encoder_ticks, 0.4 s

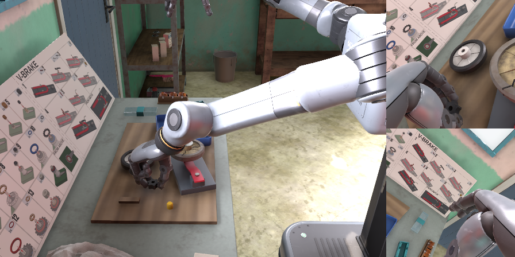R joints 84 71 -39 90 -103 96 -145, 576 -192 332, 0 0 -100, 100 0 0, 96, tips 17 -13 122, 29 106 123, 6 107 125, -18 107 121. L joints 106 74 -123 105 84 -24 35, 648 247 37, 0 0 -100, -92 38 0, 19, tips 16 -26 124, 25 -62 124, 6 -62 125, -14 -43 56. Torso joints 470. Camera 522 952 581, 4 -87 -49, -100 -3 -1
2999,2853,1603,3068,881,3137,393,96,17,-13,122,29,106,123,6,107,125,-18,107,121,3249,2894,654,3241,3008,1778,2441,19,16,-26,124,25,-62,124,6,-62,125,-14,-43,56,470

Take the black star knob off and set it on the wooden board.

2999,2853,1603,3068,881,3138,393,96,17,-13,122,29,106,124,6,107,125,-18,107,121,3231,2885,657,3228,3029,1794,2403,5,17,-38,121,25,-57,123,6,-55,122,-13,-43,56,470
